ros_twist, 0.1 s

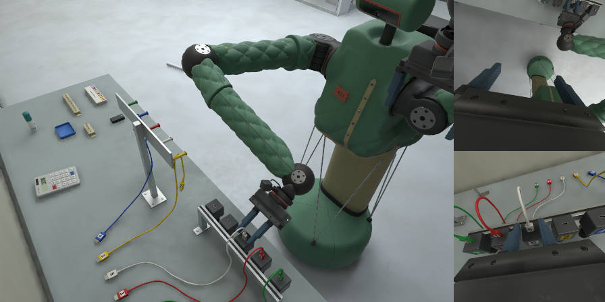R 785 173 144, 87 1 -50, 2 -100 0, 36. L 540 347 550, 0 0 -100, 0 -100 0, 110. Base. Camera 1101 505 901, -43 -57 -70, -80 59 1

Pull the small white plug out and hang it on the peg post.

right_twist: {linear: {x: 0.000, y: 0.000, z: 0.000}, angular: {x: 0.00, y: 0.00, z: 0.00}}
right_gripper: {position: 0.008}
left_twist: {linear: {x: 0.000, y: 0.000, z: 0.000}, angular: {x: 0.00, y: 0.00, z: 0.00}}
left_gripper: {position: 0.110}
cmd_vel: {linear: {x: 0.000, y: 0.000}, angular: {z: 0.00}}
